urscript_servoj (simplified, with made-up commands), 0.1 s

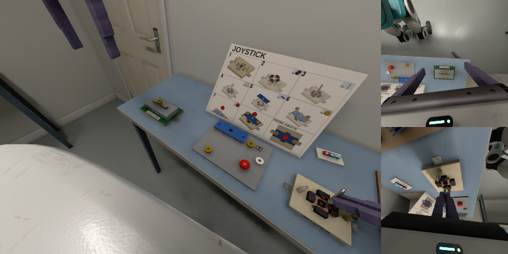R joints 105 101 -111 133 103 -49 -28, 377 -265 79, 40 54 -74, -81 59 0, 8. L joints 1 135 13 92 136 -99 11, 355 415 330, 0 0 -100, 0 100 0, 128. Torso joints 328. Base. Camera 140 35 444, 59 30 -75, 45 -89 0
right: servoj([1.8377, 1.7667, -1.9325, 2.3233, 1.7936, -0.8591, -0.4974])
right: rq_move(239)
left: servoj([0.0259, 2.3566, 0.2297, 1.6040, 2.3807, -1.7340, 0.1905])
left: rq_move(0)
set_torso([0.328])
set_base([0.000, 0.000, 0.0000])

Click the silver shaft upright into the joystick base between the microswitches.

right: servoj([1.8181, 1.8848, -2.0388, 2.3131, 1.9326, -0.6823, -0.7546])
right: rq_move(255)
left: servoj([0.0255, 2.3571, 0.2297, 1.6044, 2.3798, -1.7332, 0.1905])
